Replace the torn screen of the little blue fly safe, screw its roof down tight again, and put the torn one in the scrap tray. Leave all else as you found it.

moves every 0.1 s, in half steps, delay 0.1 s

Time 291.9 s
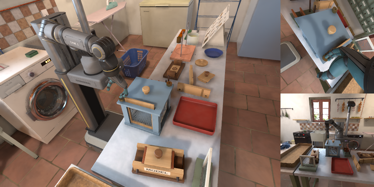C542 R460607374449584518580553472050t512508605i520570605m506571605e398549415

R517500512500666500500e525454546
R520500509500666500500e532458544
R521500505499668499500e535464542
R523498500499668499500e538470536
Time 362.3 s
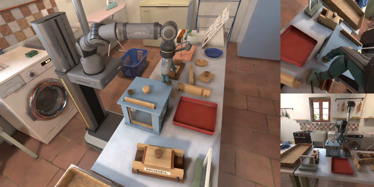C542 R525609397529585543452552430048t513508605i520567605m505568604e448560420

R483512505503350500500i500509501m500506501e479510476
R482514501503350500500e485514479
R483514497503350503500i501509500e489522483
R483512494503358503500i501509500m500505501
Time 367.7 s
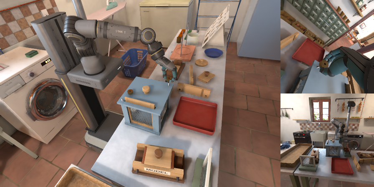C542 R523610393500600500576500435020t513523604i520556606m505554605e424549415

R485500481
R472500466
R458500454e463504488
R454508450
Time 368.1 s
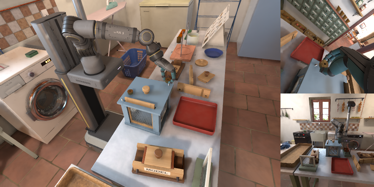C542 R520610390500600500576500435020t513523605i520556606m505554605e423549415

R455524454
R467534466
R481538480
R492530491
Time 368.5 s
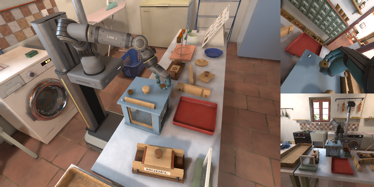C542 R514613383500600500576500435020t513523605i520556606m505554605e417550413

hold
hold
hold
hold
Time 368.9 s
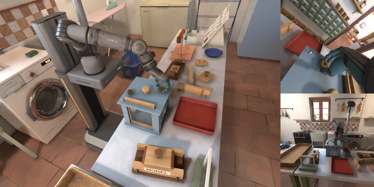C542 R513616383500600500576500435020t513523605i520556606m505554605e417551412

Rt501507498i500496499m500497499
Rt500501500i500500501m500499500
Rt500499500i500501500m500501500
Rt500499500i500502500m500502500
Rt500498500i500503500m500503500
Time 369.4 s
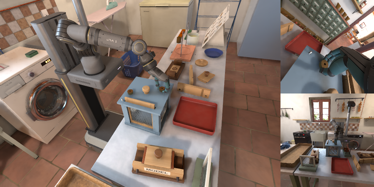C542 R513616383500600500576500435022t513521605i520557606m505554605e417551412

Rt500498500i500503500m500503500
Rt500492500i500508500m500509500
Rm500509500
hold
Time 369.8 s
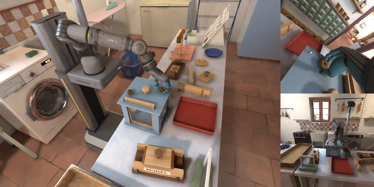C542 R513616383500600500576500435032t513517605i520562606m505560605e417551412

hold
hold
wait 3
R500482500t500495500i500504500m500505500
R496464499t500490500i500510500m500510500
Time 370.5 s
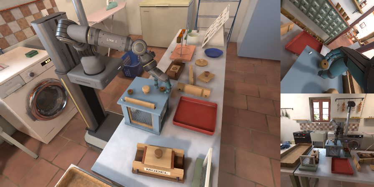C542 R513616383500600500576500435041t513513605i520566606m506566605e417551412

R480440497497508497500t500487500i500513500m500513500e476474518
R458428497494518494500m500510500e458456535
R425436500492530491500e438438557
R402458503490538490500e429430577
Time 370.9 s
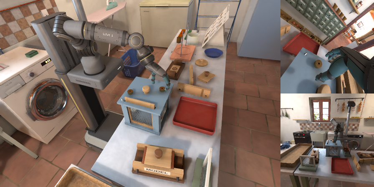C542 R510608382502600498573498431066t512501605i520579606m506578605e414548414

R402486506489536491500e441438577
R422504506492530494500
R452510505494518497500
hold
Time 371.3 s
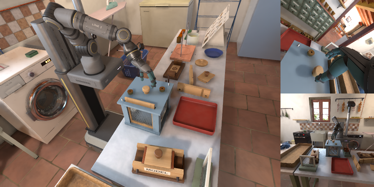C542 R496605383506600492558490419068t512499605i520579606m506579605e404538426

hold
hold
hold
R500514497t500502500m500497500
R500530497t500504500i500498499m500495500
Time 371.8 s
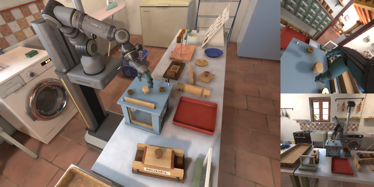C542 R494605383506599491556490418068t512499605i520579606m506579605e403536428

R500546497500498500500
R501554499t500504500i500497500m500495500
R501552499t500504500i500495500m500495500
R503542500500498500500i500494500m500495500
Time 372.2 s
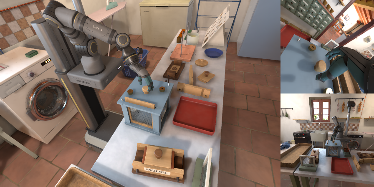C542 R494611383506599491557490418060t513503605i520577605m506574605e405537427

R501526499t500504500m500495500
Rt500504500i500495500m500495500
R500504500i500495500m500495500
Rt500504500i500495500m500495500
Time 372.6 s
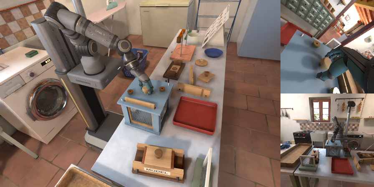C542 R494616383506599491557490419050t513507605i520571605m505568605e406538426

Ri500495500m500495500
Rt500504500i500495500m500495500
Rt500504500i500495500m500495500
Rt500504500i500495500m500495500
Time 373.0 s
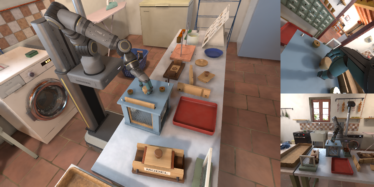C542 R494616383506599491557490419041t513511605i520565605m505562605e406538426

Rt500505500i500495500m500495500
Rt500505500i500495500m500495500
Rt500505500i499500500m500494500
Rt500505500m500494500
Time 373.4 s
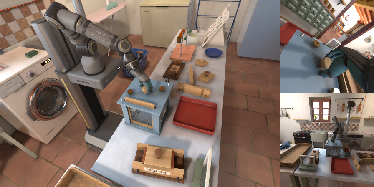C542 R494616383506599491557490419030t513516605i520559605m505557606e406538426

R500500500t500505500i500502500m500500499
Rt500506500i500501500m500501499
Rt500504499i500498500m500496499
Rt501509498i500495499m500492498
Rt501513496i499492498m499488496
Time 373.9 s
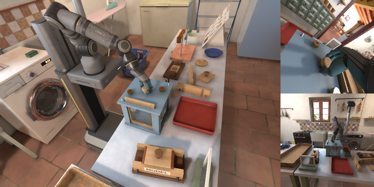C542 R494616383506599491557490419025t513521605i520561605m506556606e406538426

Rt501517495i499491498m499489496
Rt501517494
Rt501517495i499492499m500489496
Ri499492498
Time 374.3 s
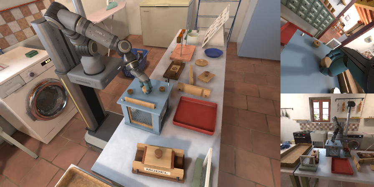C542 R494617383506599491557490419020t513523604i520558605m505553605e406538426

hold
hold
hold
hold
R501496499
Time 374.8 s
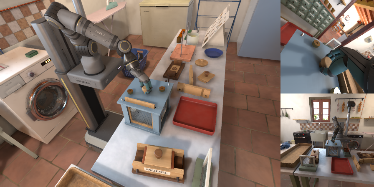C542 R494617383506599491557490419019t513523604i520557605m506552605e406538426

hold
hold
R500496500
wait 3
R500488500
R500476500
R500464500
